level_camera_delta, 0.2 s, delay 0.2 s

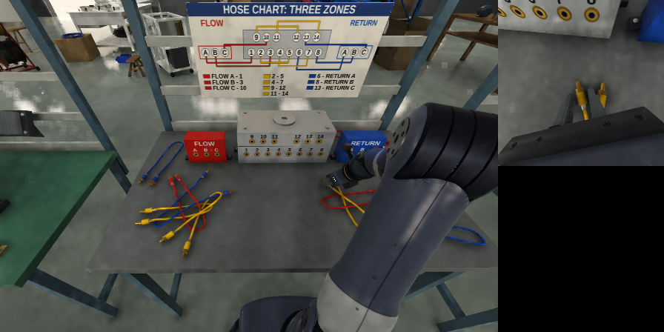R 303 568 505, -22 88 43, 89 1 45, 28. Base. Head 0 44. Camera 585, 0 69 72, 100 0 0

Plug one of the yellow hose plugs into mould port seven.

R500501499500500500472 B500500500 E499500
